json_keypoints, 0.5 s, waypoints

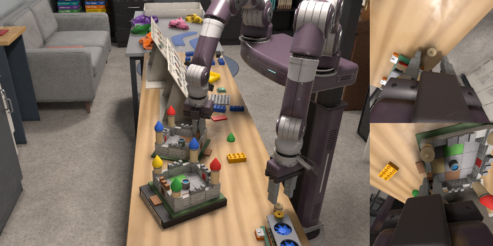R 430 60 96, -10 -11 -99, 75 -66 0, 12. L 352 441 65, 0 0 -100, -100 -9 0, 49. Base. Camera 940 1109 770, -35 -80 -48, -92 40 0
{"right": {"points": [441.3, 72.4, 214.8, 418.0, 70.2, 96.1, 441.7, 49.3, 96.0]}, "left": {"points": [352.5, 440.5, 184.9, 318.3, 437.4, 64.9, 386.6, 443.8, 64.9]}, "base": [0.0, 0.0, 0.000]}

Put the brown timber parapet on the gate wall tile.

{"right": {"points": [438.6, 74.1, 200.1, 420.4, 68.0, 81.2, 435.4, 54.8, 81.3]}, "left": {"points": [352.6, 440.6, 184.8, 318.5, 437.5, 64.8, 386.7, 443.9, 64.8]}}
